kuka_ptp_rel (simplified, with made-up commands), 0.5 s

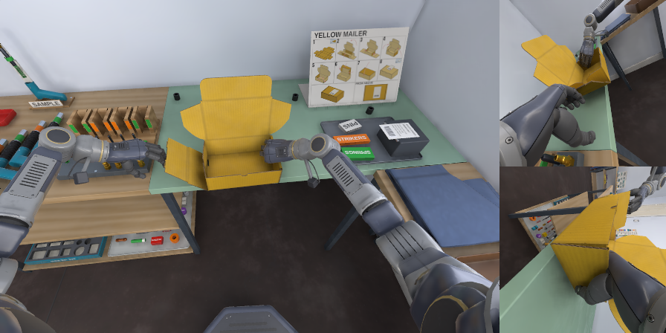R joints 31 44 -59 60 77 -46 -112, 648 -102 783, 69 6 -72, -10 99 -2, 3, tips 14 34 124, 19 52 125, 4 52 124, -13 52 122, -28 51 109. L joints 58 60 -71 59 107 -74 -80, 549 280 844, 10 -26 -96, -36 89 -28, 61, tips 14 -9 124, 21 -85 126, 4 -85 125, -12 -86 122, -27 -84 111. Torso joints 545. Base. Camera 106 -2 1400, 62 -3 -78, -4 -100 0

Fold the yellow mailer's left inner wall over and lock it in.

R: PTP_REL {A1 -0.04, A2 0.03, A3 0.01, A4 -0.05, A5 0.02, A6 0.00, A7 0.00}
R: GRIP(0.0)
L: PTP_REL {A1 -6.62, A2 3.59, A3 0.51, A4 4.56, A5 -0.35, A6 2.33, A7 4.01}
L: SET_little({little_x 0.5, little_y -1.0, little_z -0.4})
